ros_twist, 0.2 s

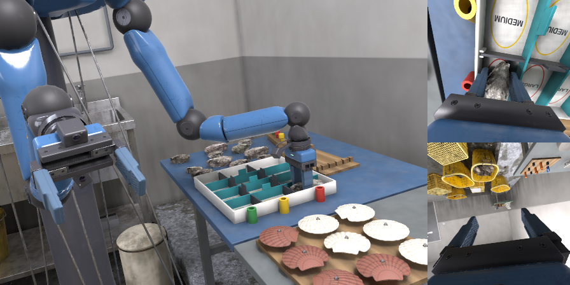R 459 -452 327, 77 -47 -43, 52 85 0, 94. L 532 287 29, 0 0 -100, -71 70 0, 46. Base. Camera 800 -798 501, -43 86 -26, 90 41 -13

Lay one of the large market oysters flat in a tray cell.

right_twist: {linear: {x: 0.000, y: 0.000, z: 0.000}, angular: {x: 0.00, y: 0.00, z: 0.00}}
right_gripper: {position: 0.094}
left_twist: {linear: {x: -0.003, y: -0.001, z: -0.004}, angular: {x: 0.00, y: 0.00, z: 0.00}}
left_gripper: {position: 0.061}
cmd_vel: {linear: {x: 0.000, y: 0.000}, angular: {z: 0.00}}
